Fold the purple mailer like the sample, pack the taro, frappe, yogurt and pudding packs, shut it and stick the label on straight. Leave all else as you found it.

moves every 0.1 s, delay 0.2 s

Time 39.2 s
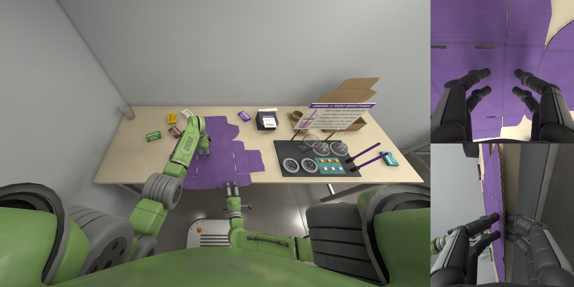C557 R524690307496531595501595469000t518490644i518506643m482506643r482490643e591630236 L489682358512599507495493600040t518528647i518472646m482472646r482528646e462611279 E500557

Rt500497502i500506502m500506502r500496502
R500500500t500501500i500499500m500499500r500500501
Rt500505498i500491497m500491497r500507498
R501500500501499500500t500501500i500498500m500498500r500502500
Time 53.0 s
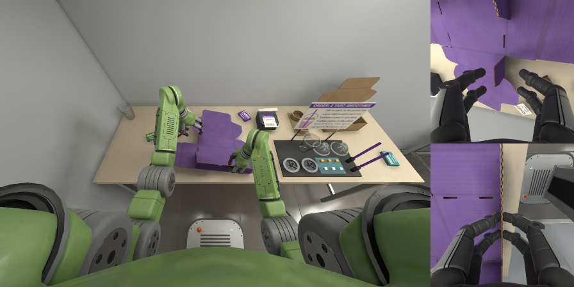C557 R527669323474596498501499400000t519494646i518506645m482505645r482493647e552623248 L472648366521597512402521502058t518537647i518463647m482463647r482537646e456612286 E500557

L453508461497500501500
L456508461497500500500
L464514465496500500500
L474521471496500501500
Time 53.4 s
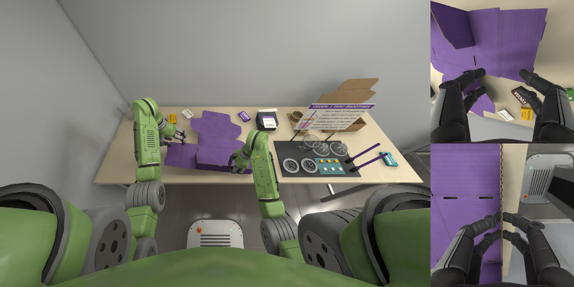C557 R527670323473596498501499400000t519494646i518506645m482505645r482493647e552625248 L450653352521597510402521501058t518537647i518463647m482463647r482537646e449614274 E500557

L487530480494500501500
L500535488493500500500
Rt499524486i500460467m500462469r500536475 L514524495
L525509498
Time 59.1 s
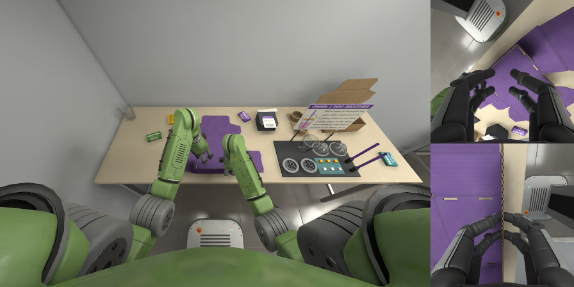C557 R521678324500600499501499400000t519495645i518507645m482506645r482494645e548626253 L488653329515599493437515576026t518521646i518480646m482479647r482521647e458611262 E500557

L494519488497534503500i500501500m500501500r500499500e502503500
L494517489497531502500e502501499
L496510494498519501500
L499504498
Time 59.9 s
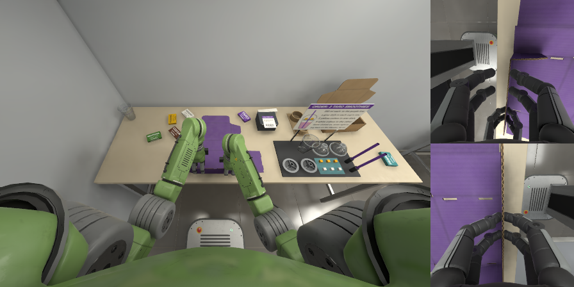C557 R521678324500600499501499400000t519495645i518507645m482506645r482494645e548626254 L484664322501598481499519598024t518520646i518480646m482480647r482520647e459610262 E500557

R501506496502500500500 L502526504500503500500t500495500i500505500m500505500r500495500
R501506496501500500500 L501530504
L500527503t500493498i500510497m500511496r500490497
L500517501501500500500t500499500i500501500m500501500r500499500
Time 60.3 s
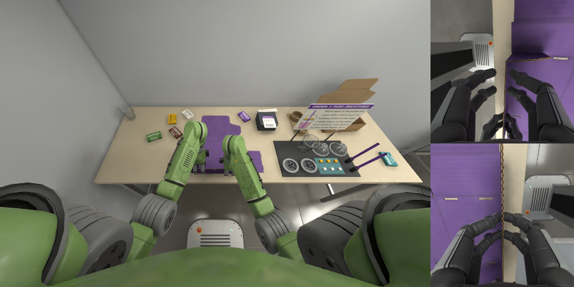C557 R522678324500600501500501400000t519495645i518507645m482506645r482494645e549626252 L484670323500598480502520598021t518518646i518482646m482482647r482518647e460613263 E500557

hold
hold
Lt500499501i500501501m500502501r500498501
Lt500496500i500504500m500505500r500495500
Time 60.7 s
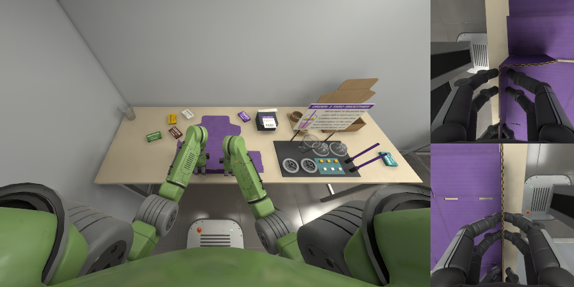C557 R521678323500600502500502400000t519495645i518507645m482506645r482494645e549626251 L484677324500598481502519598013t518515646i518486646m482486647r482514646e460617263 E500557

Lt500495500i500505500m500506500
Lt500495500i500505500m500506500r500494500
L500500500t500495500i500505500m500506500r500495500
Lt500501500i500505500r500500499
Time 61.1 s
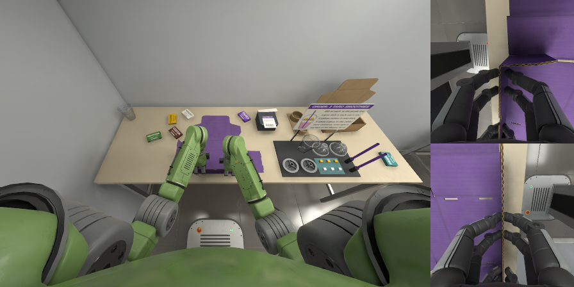C557 R521678323500600502500502400000t519495645i518507645m482506645r482494645e549626251 L484677324500598481502519598006t518511647i518489646m482490647r482511647e460617263 E500557

Lt500501500i500505500m500502499r500501499
Lt500488495i500515493m500517491r500482492
Lt500476487i500527482m500530480r500467481
Lt500469481i500536472m500539471r500458471
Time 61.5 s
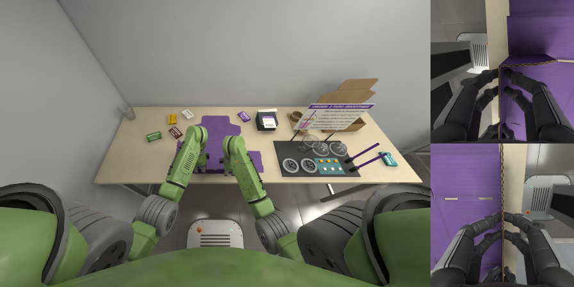C557 R521678323500600502500502400000t519495645i518507645m482506645r482494645e549626251 L484677324500598481502519598002t518511647i518493647m482493647r482511647e460617263 E500557

Lt500472482m500539471
Li500537472r500461472
Lr500462473
Lm500539470
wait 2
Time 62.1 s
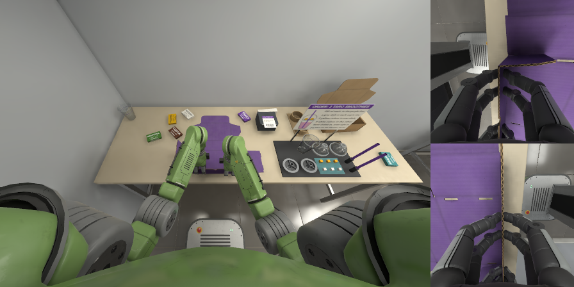C557 R521678323500600502501502400000t519494645i518507645m482506645r482494645e549626251 L484678324500598481502519598000t518506646i518494646m482494646r482507646e460617263 E500557

hold
hold
L500498499
hold
hold
R500500499500500500500
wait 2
R500500499
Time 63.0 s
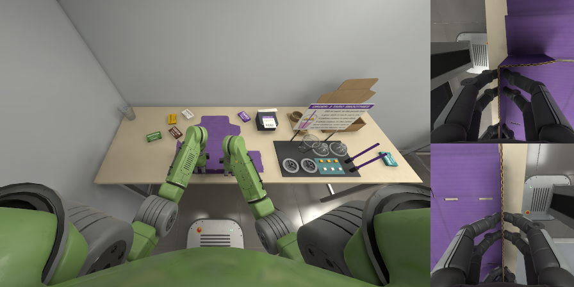C557 R521677323500600502501502400000t519494646i518506645m482506645r482494645e549626251 L484677324500598481502519598000t518506645i518494646m482494646r482507646e460617262 E500557

R500499499
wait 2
R500500499
Rt500525483i500464474m500466475r500535474 Li500538471
Rt500512493i500481490m500482490r500518490 L501501500
Rt500499500i500501500m500501500r500499500 L501502500499500500500
Rt500498500i500502500m500502500r500499500 L500503500498500500500
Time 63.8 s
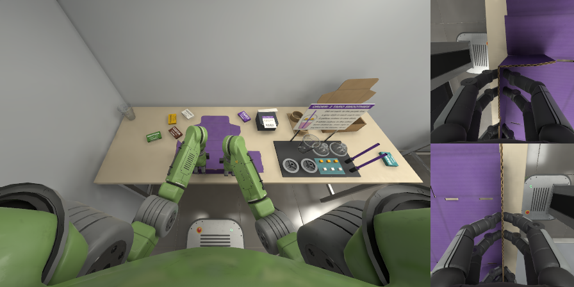C557 R521677323500600502501502400000t519494646i518506645m482506645r482494645e549626251 L484677323500598481502519598000t518506645i518494646m482494646r482507646e460617262 E500557

Rt500498500i500502500m500502500r500499500 L500504500498500500500
R500493500497500500500i500502500m500502500r500499500 L500504500
R501482500493501500500t500498499i500503500m500503500r500498499
R507475501493502500500t500491500i500509501m500509501r500492500 L500504499t500475484i500538470r500463474
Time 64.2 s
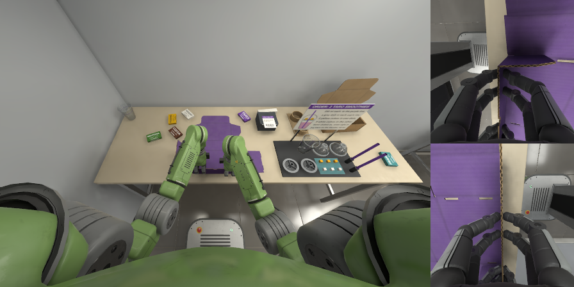C557 R522677323500600502501502400001t519491646i518508646m482508645r482491646e549626251 L484678324500598480502520598000t518506645i518494646m482494646r482506646e460617264 E500557

R514474501496502500500t500484500i500514501m500515501r500484500
R526481501501501500500t500484501i500516501m500516501r500484501
R540491500506500500500r500489500 L500504498499500501500
R547500500509500499500
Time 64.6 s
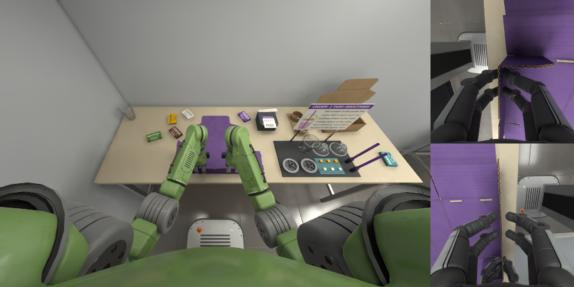C557 R525668323499600493498493400018t519482646i518516646m482516646r482483646e548620255 L485678324500598479502521598000t518506645i518494646m482494646r482506645e460617264 E500557

R546506500509500499500m500503500
R534516503506500499500
R518530506503500499500
R505528516500500499500
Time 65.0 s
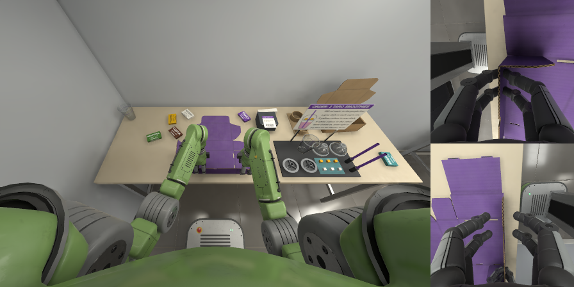C557 R543667324499600505498505400039t519472647i518527647m482527646r482473646e552622247 L484678325500598479502521598000t518506645i518494646m482494646r482506645e460616265 E500557

R499516528497500500500
R491506533495500500500
R483502531494500500500
R474501523494500500500
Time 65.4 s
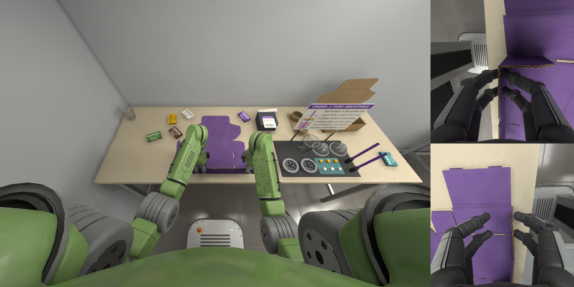C557 R548677331500600504498504400040t519472647i518528647m482529647r482472646e552626252 L484678325500598479502521598000t518506645i518494646m482494646r482506645e460616265 E500557

R468500513494501500500
R466500502494501500500m500497500
R468500492495500500500m500497500
R478501490497500500500m500499500
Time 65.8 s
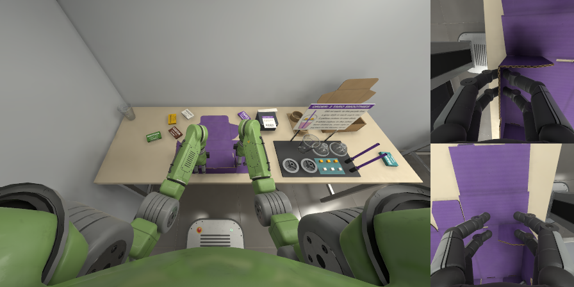C557 R538678341500600494498494400040t519472647i518528647m482530647r482472646e548623268 L484678324500598479501521598000t518506645i518494646m482495646r482507646e460616264 E500557

R491500494
R500489501504500501500t500494500i500506500m500507500r500494500
R504472507512500501500t500491500i500509500m500513500r500491500
R506465511516496501500m500514500 L499504497499501499500
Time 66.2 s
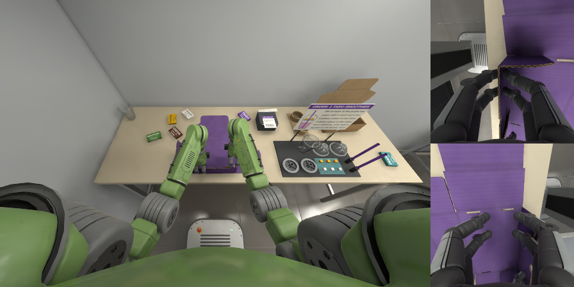C557 R528678338500599489498489401040t519472647i518528647m482526646r482472646e546622271 L485678324500598479501521598000t518506645i518494646m482494646r482507646e460616264 E500557

R508469514514488502500m500511500 L498503497499501498500
R510477519510478503500m500503500 L497502498500500496500
R512485523507469503500m500499500 L496501498500500494500
R513490524505464504500m500497500 L494500498499500493500
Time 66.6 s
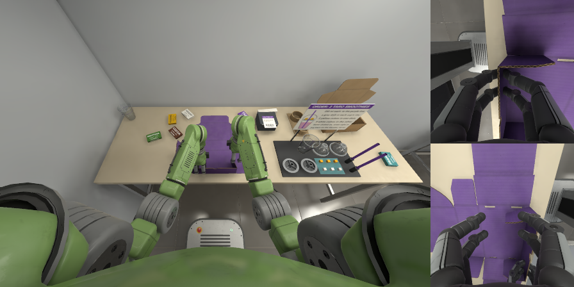C557 R530666344498600508506508401056t519463647i518536647m482539646r482464646e547622265 L484678324502598479502521598000t518506645i518494646m482494646r482507646e460617264 E500557

R513491525505463504500 L494500499499500492500
R514493525505463504500 L494500498499500492500
R514496525505463504500 L494500498500500492500
R514500526505463504500 L494500498500500492500
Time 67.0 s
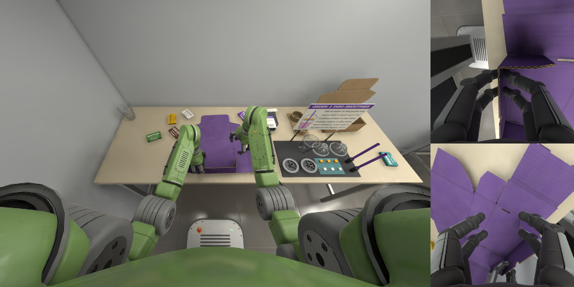C557 R535661353488598513548517414057t519463647i518536647m482538647r482464646e550618272 L483677324510597479504521598000t518506645i518494645m482494646r482507646e458617263 E500557

R514503527505463504500 L494500498499500492500
R514504527505463504500 L494500498499500492500
R514504527505462504500 L495500498499500492500
R511502519505472503500 L496500498500500494500
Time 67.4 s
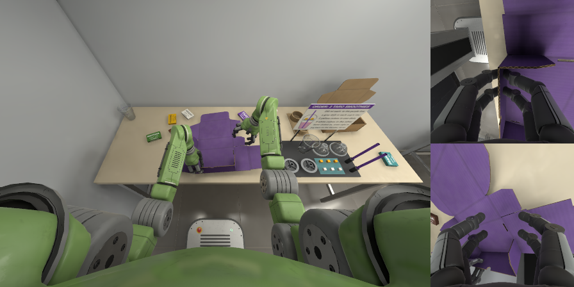C557 R542660366474596507588527460057t519463647i518536647m482537647r482464646e554612285 L481676324522595479507521598000t518506645i518494645m482494646r482507646e456618261 E500557

L497501499500500496500
R500499499501498500500 L499501498
hold
hold
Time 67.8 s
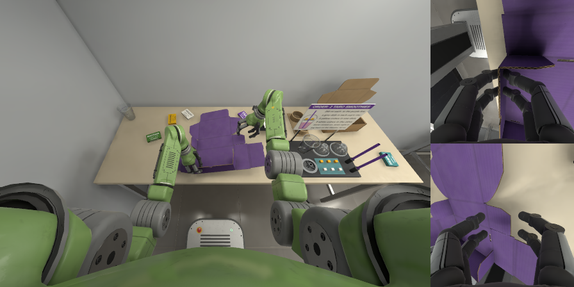C557 R546662373467594501594533498057t519463647i518536647m482537647r482464646e558605296 L480676324529593478509520598000t518506645i518494645m482494646r482507646e455618260 E500557

hold
R499513499
R497525499
R496529498
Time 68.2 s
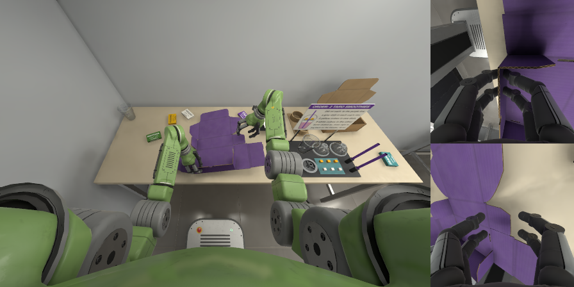C557 R546662374468595501595532498057t519463647i518536647m482537647r482464646e558606296 L480676324530593479509520598000t518506645i518494645m482494646r482507646e455618260 E500557

R494526498500500500500
R482516498
R471502499 Lt500476485i500538470m500540469r500463475
R471485499500500499500
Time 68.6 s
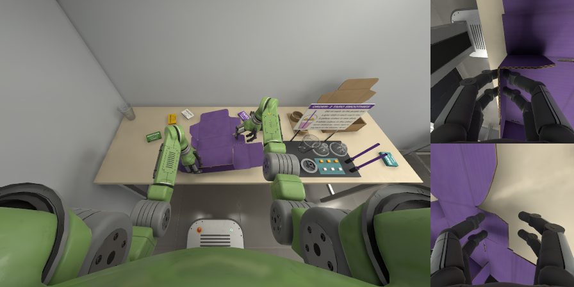C557 R544673373467595500595533498057t519463647i518536647m482537647r482464646e557610296 L480676324529593479509520598000t518506645i518494645m482494646r482507646e455618260 E500557

R477473499500500497500
R477470499501500497500
R473475499501500497500
R468486499500500495500m500498500
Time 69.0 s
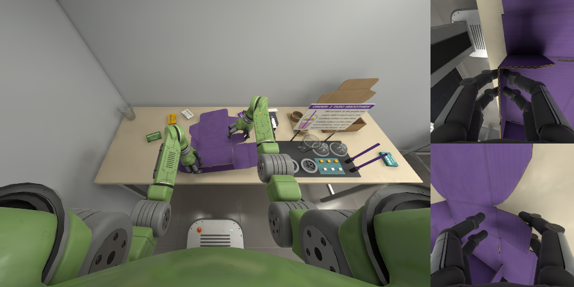C557 R533669374470595500595530498057t519463647i518536647m482538646r482464646e552609296 L480676324530593479508520598000t518506645i518494645m482495646r482507646e455618260 E500557

R464496500500500494500m500497500
R465508500499500495500
R470518500499500496500i500499499m500496500
R478525499
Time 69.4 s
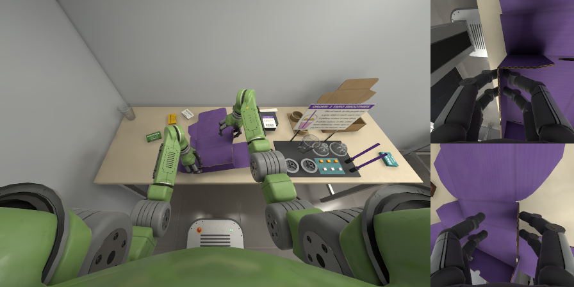C557 R520662374477597501597523498058t519463647i518538647m482539647r482464646e545606297 L480676324530593479508520598000t519506645i518494645m482495646r482507646e455618260 E500557

R487527498500500499500m500497500
R495518498m500499500 Lt500477486i500539470r500461473
R500502499502500500500m500501500
R505475499505500501500
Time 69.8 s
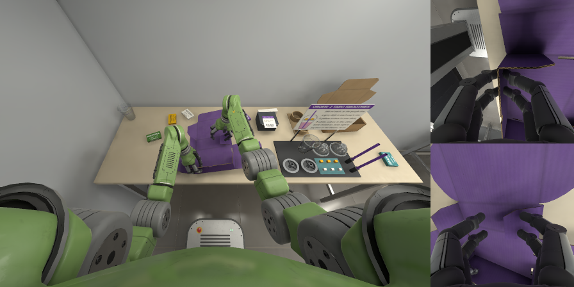C557 R510672374481598499598519498059t519463647i518538646m482536647r482464646e539608299 L480676324530593478508520598000t519506645i518493645m482495646r482508646e455618260 E500557

R509452497507500501500
R513444496508500501500i500500501m500501500
R519450494506500501500
R535472489e516493486 Le500502502
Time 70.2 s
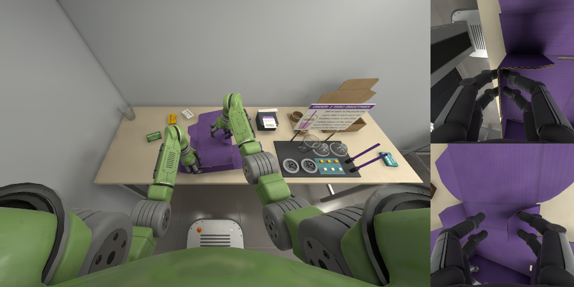C557 R512663374481598506598519499057t519463647i518537646m482536647r482464646e541608295 L480676324529593478508520598000t519506645i518494645m482495646r482507646e455618260 E500557

R550495483
R557507479498500500500
R557508478497500500500
R554507473497500500500
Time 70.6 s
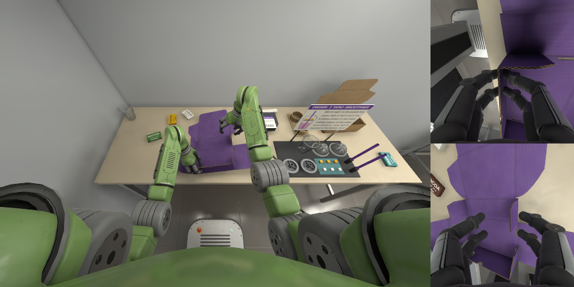C557 R526652369480597512598520500058t519463647i518537647m482537647r482464646e547608287 L480677324529593478508520598000t519506645i518494645m482495646r482507646e455619260 E500557

R550507466
R547507462497500500500
R545508461
R538514465497500499500
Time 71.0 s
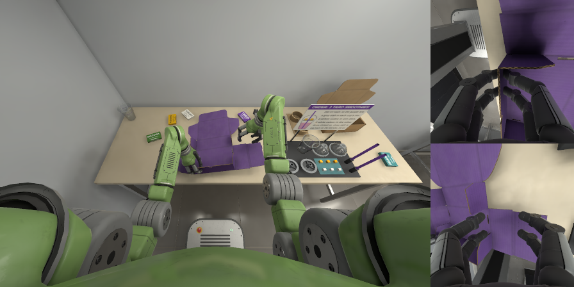C557 R546655359479597509598521500058t519463647i518537647m482537647r482464646e555611277 L480677324529593478508520598000t519506645i518494645m482495646r482507646e455619260 E500557

R527521471496500499500
R514530481495500499500
R501536488495500500500 L500501499
R485524494
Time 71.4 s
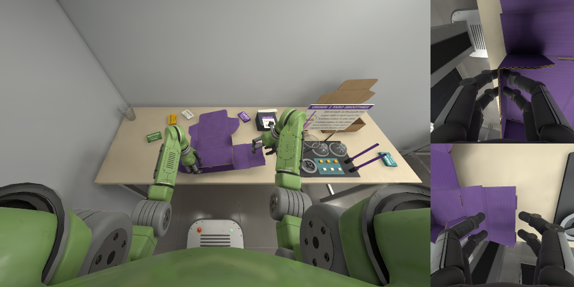C557 R565661343479598505598521499058t519463647i518537647m482537647r482464646e558613266 L480676324529593478508520598000t519506645i518494645m482495646r482507646e455619261 E500557

R474509498499500499500 L500501499499500500500
R475499499 L503502498499500504500
R481494499 L506504498500500509500
R485492499 L508505498500500511500
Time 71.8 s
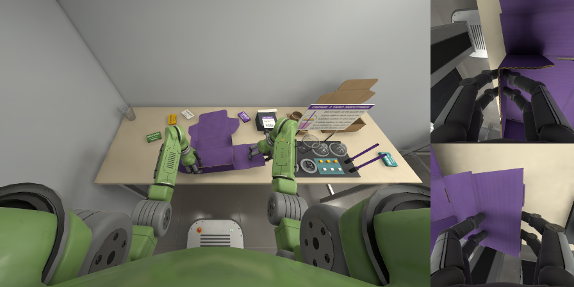C557 R560672340479598500598521498058t519463647i518537647m482537647r482464646e556617264 L480677324529593478508520598000t519506645i518494645m482495646r482507646e455619261 E500557

R485493499500500500500 L508505498500500512500t499477487r500461472
R485493500500500499500m500497500 L508506499500500512500
R484493500500500498500m500497500 L508506499500500512500
R477495500500500498500m500497500 L505505499499500509500
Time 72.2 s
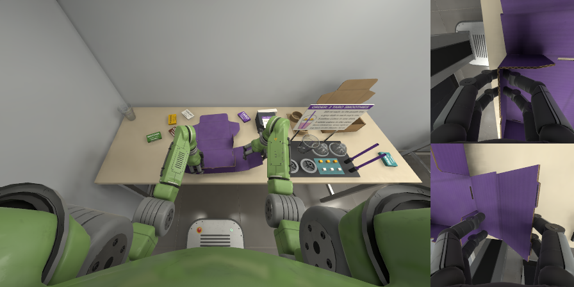C557 R552669340480598500598520498058t519463647i518537647m482539647r482464646e555617264 L482678324513597479505521598000t519506645i518494645m482495646r482507646e457619262 E500557

R469496500 L503504498499500504500
R463497500 Lt500477487r500462474
R460495500m500497500
R462489499501500500500i500500499 L501504498499501501500
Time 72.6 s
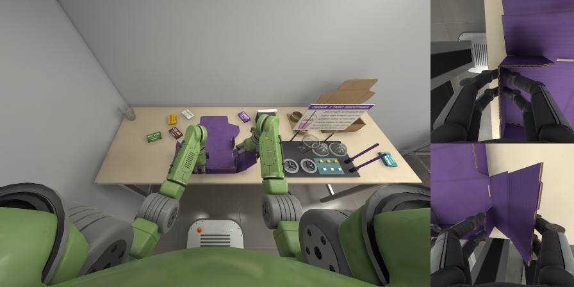C557 R543667340483598500598517498058t519463647i518537647m482538647r482464646e552617264 L484679324500598479501521598000t518506645i518494645m482495646r482507646e460618264 E500557

R468484499503500500500
R481488500
hold
hold
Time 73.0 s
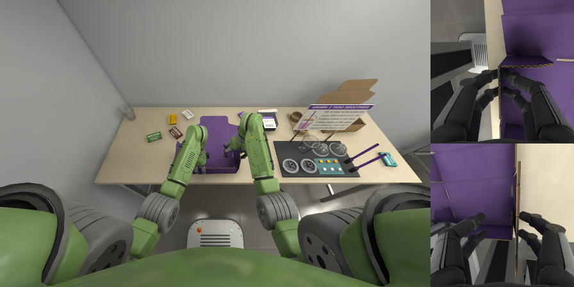C557 R527663340484599502599516498058t519463647i518537646m482537647r482464646e549616264 L484679324500598479501521598000t518506645i518494645m482495646r482507646e460618265 E500557

hold
hold
Rm500497499
R501499500
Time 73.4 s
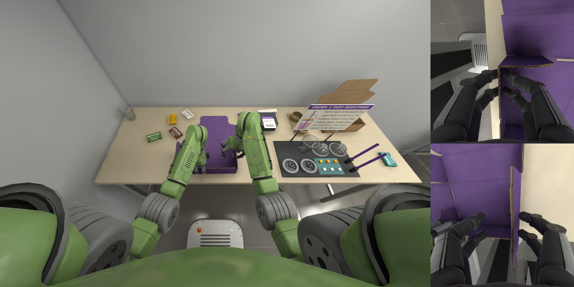C557 R525662341483599503599517498058t519463647i518537646m482537647r482464646e548616265 L484679324500598479501521598000t518506645i518494645m482495646r482507646e460618265 E500557

hold
Ri500500501
Rm500498500
hold
R498499499m500499500
R487496499501500500500
R476495500
R473506500499500500500
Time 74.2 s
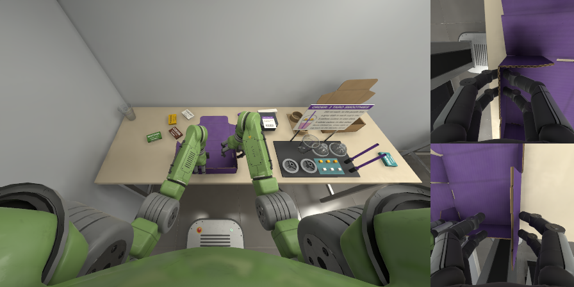C557 R525662341483599503599517498058t519463647i518537647m482537646r482464646e548616265 L484679324500598479501521598000t518506645i518494645m482495646r482507646e460618265 E500557

R476518500497500501500i500498499m500495500
R485516500497500501500m500494500
R496503499i500497499m500493500
R503481498504500501500i500499500
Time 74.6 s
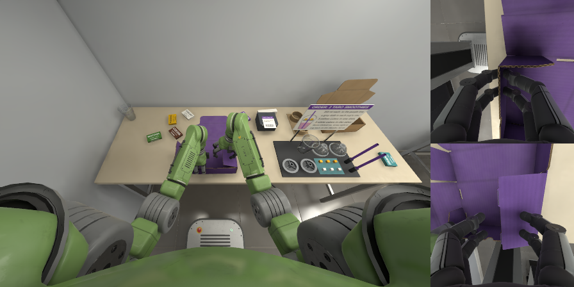C557 R514665341483599501599517498059t519463647i518538647m482539647r482464646e545617268 L484679324500598479501521598000t518506645i518494645m482495646r482507646e460618265 E500557

R506462497509500501500
R507454497511501500500
R508457500510501500500t500503500i500497500r500503500
R512476516503500500500t500508500i500492500m500499500r500508500
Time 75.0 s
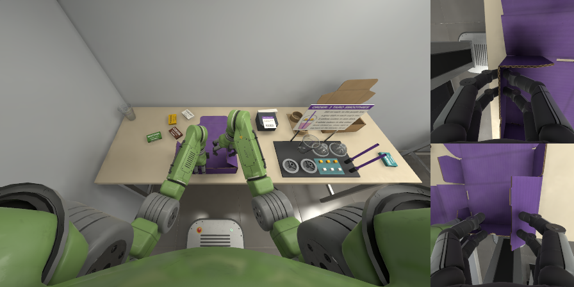C557 R515655341483598509598517500057t519463647i518536646m482534647r482464646e546616265 L484679324500598479501521598000t518506645i518494645m482495646r482507646e460618264 E500557

R517498533495499500500t500512500i500488500m500501500r500512500
R519510542491499500500t500512500i500488500r500512500
R520513542490499500500t500503499i500496499m500494499r500504499
R525517534491499500500t500512496i500483495m500476495r500517495
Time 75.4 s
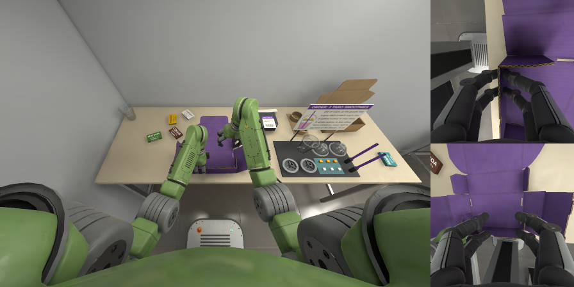C557 R521647350483598509598517500040t519472647i518528646m482534647r482472646e546611271 L484679325500598479501521598000t518506645i518494645m482495646r482507646e460618265 E500557

R531521525492500500500t500503500i500497500m500496500r500503500
R534525518493500500500m500497501
R533525515494500500500t500499501i500500501m500499501r500500501
R521516509496500500500t500511496i500483494m500481494r500517494
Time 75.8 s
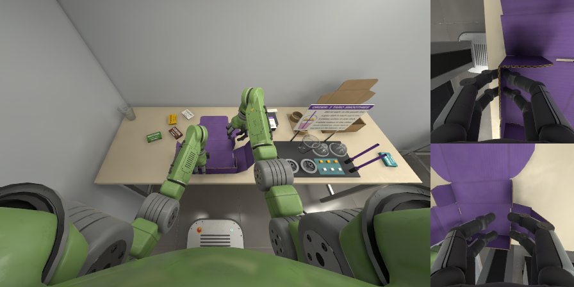C557 R530655362482598496598518499019t519481645i518517644m482520644r482483644e548605288 L485679324500598479501521598000t518506645i518494645m482495646r482507646e460618264 E500557

R508506502t500500501i500501501m500499501r500499501
R501501499501500499500m500503502
Rt500493502
Rm500503501
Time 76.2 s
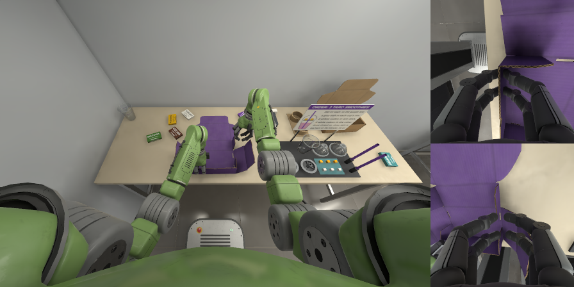C557 R539662366482598489598518498013t519484645i518513644m482515645r482487644e551604296 L484679324500598479501521598000t518506645i518494645m482495646r482507646e460618264 E500557

Rt500499500
R497504499500499499500 L500504497501501500500
R490514499500498496500 L500505494505501501500
R486521499500498494500t500504500i500495500m500495500r500505500 L500505492508500501500
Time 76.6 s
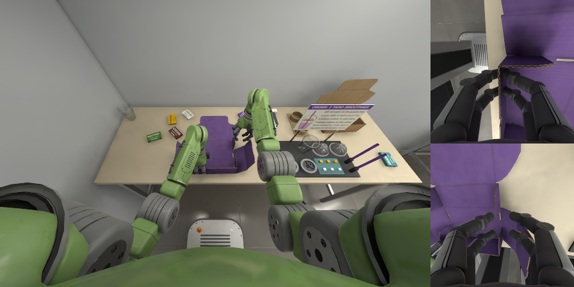C557 R539662366483598490599517498025t519479647i518520647m482521647r482480647e551604295 L484679324500598479502521598000t518506645i518494645m482495646r482507646e460618264 E500557

R488522498500498495500t500505500 L500505493507500501500
R492521498501499497500t500505500i500495500m500495500r500505500 L500505495504501501500
R495520498t500503499i500496499m500496499r500504499
R498517498t500510496i500485494m500485494r500515494
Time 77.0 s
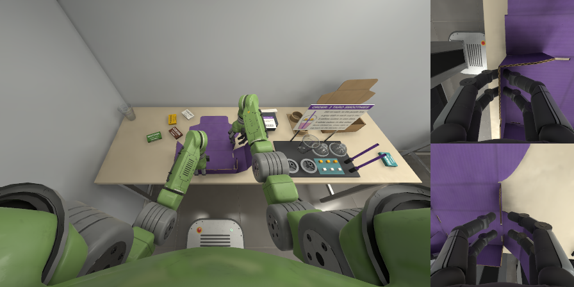C557 R535671366490599489599510501018t519483647i518517647m482517647r482483647e548607296 L485679323500599489501511599000t518506645i518494645m482495646r482507646e459620258 E500557

Rt500501499i500498499m500498499r500502499
R500502499t500506498i500491497m500491497r500509497
Rt500497502i500506503m500506503r500494503
Rt500500502i500501502m500501502r500499502
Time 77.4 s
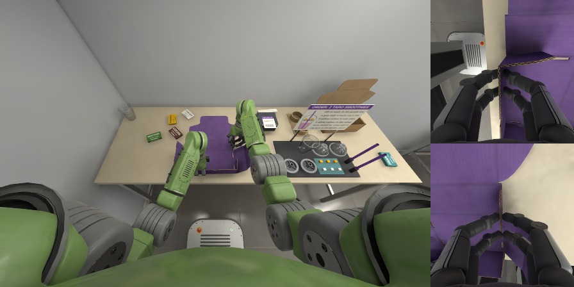C557 R533676366491599489600509501004t519488645i518509644m482509644r482491644e547610295 L484679323500600490502510600000t518506645i518494645m482495646r482507646e458621256 E500557

Rt500501502i500505502m500500502r500500502
Rt500503501m500497501r500503501
Rt500505500m500496500r500504500
Rt500505500m500496500r500504500
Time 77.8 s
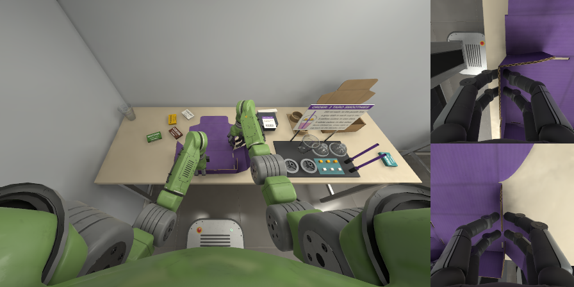C557 R533677365491599490600510501006t519489647i518511646m482510646r482491646e547610295 L484679323500600490502510600000t518506645i518494645m482495646r482507646e458621257 E500557

Rt500503499i500497499m500497499r500503499
Rt500513493i500480491m500481490r500519490
Rt500522486i500466480m500467478r500533478
Rt500527482i500462474m500461471r500539471
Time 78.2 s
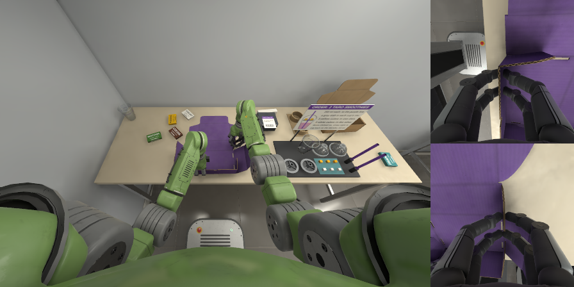C557 R533677365491599490600510501001t519494646i518512646m482507646r482493646e547610295 L484679323500600490502510600000t518506645i518494645m482495646r482507646e458621257 E500557

Rt500526483i500463475m500462472
Rr500537472
R500499497501500499500
R497498488503499496500 Li500539469
R494497480506500494500
